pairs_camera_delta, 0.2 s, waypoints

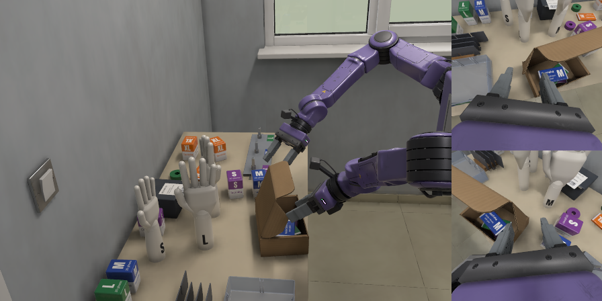R 155 37 1459, -58 81 -7, -68 -44 59, 56. L 187 157 1216, -66 48 58, 47 -34 81, 56. Base. Camera 896, -6 -88 -47

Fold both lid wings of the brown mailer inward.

R: position x=+15 y=+13 z=-3 rotation rx=-0.6 ry=-0.2 rz=+5.7 | L: position x=-3 y=+11 z=+2 rotation rx=-0.5 ry=+2.1 rz=+6.8 | base forward=+0 left=+0 turn_left=+0.0
